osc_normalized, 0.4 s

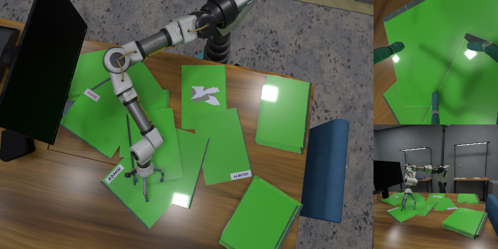R 442 -793 38, 38 -28 -88, -71 52 -47, 126, tips 0 -69 200, 60 34 200, -60 34 199. Base. Camera 579 -673 1418, -20 15 -97, 59 81 1

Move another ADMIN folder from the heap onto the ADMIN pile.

[-0.363, 0.047, 0.004, -0.021, 0.011, -0.262, -0.44, 0.000, 0.000, 0.000, -0.006, 0.004, 0.000, 0.000, 0.000, 0.000, 0.000, 0.000, 0.000]
